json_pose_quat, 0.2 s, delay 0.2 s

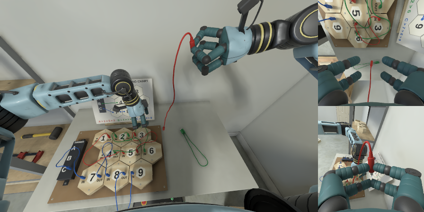R 426 -114 547, 28 91 -31, 94 -19 29, 5, tips 18 -9 108, 19 11 109, -19 5 107, -19 -5 107. L 422 38 254, 0 -22 -98, 100 0 0, 40, tips 19 28 113, 19 -28 113, -19 -28 113, -19 28 112. Base. Head -5 48. Camera 132 -8 671, 67 -6 -74, -9 -100 0
{"right": {"position": [0.426, -0.114, 0.547], "rotation": [0.271, -0.568, -0.575, -0.522], "gripper": 0.005, "thumb": [0.018, -0.009, 0.108], "index": [0.019, 0.011, 0.109], "middle": [-0.019, 0.005, 0.107], "ring": [-0.019, -0.005, 0.107]}, "left": {"position": [0.422, 0.038, 0.254], "rotation": [0.077, 0.703, 0.702, -0.079], "gripper": 0.040, "thumb": [0.019, 0.028, 0.113], "index": [0.019, -0.028, 0.113], "middle": [-0.019, -0.028, 0.113], "ring": [-0.019, 0.028, 0.112]}, "base": [0.000, 0.000, 0.000], "head": [-0.087, 0.837]}

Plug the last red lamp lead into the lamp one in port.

{"right": {"position": [0.425, -0.097, 0.581], "rotation": [0.271, -0.567, -0.573, -0.525], "gripper": 0.000, "thumb": [0.018, -0.002, 0.103], "index": [0.019, -0.002, 0.099], "middle": [-0.019, -0.004, 0.099], "ring": [-0.019, 0.004, 0.099]}, "left": {"thumb": [0.019, 0.029, 0.113], "ring": [-0.019, 0.028, 0.113]}}
